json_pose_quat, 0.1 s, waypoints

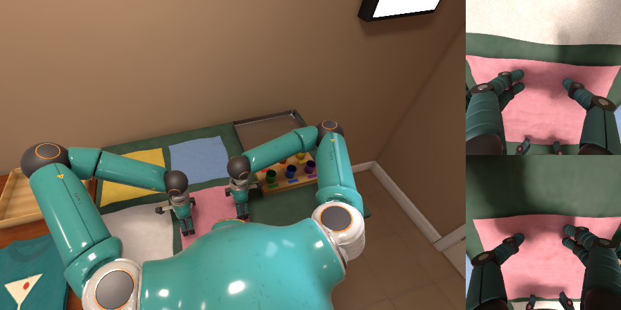R 324 -82 878, 0 0 -100, -100 -2 0, 61, tips 0 -40 146, 12 39 147, -12 38 146. L 318 108 877, 0 1 -100, 100 0 0, 61, tips 0 40 146, 12 -38 147, -12 -39 147. Base. Camera -111 45 1685, 64 -16 -75, -26 -97 -1
{"right": {"position": [0.324, -0.082, 0.878], "rotation": [0.001, -0.714, 0.700, -0.002], "gripper": 0.061, "thumb": [0.000, -0.040, 0.146], "index": [0.012, 0.039, 0.147], "middle": [-0.012, 0.038, 0.146]}, "left": {"position": [0.318, 0.108, 0.877], "rotation": [0.004, -0.706, -0.709, -0.002], "gripper": 0.061, "thumb": [0.000, 0.040, 0.146], "index": [0.012, -0.038, 0.147], "middle": [-0.012, -0.039, 0.147]}, "base": [0.000, 0.000, 0.000]}

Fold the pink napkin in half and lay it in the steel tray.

{"right": {"position": [0.324, -0.082, 0.874], "rotation": [-0.003, -0.709, 0.705, -0.004], "thumb": [0.000, -0.040, 0.145], "middle": [-0.012, 0.039, 0.146]}, "left": {"position": [0.319, 0.108, 0.873], "rotation": [0.004, -0.705, -0.709, -0.002], "thumb": [0.000, 0.040, 0.145], "index": [0.012, -0.039, 0.147]}}
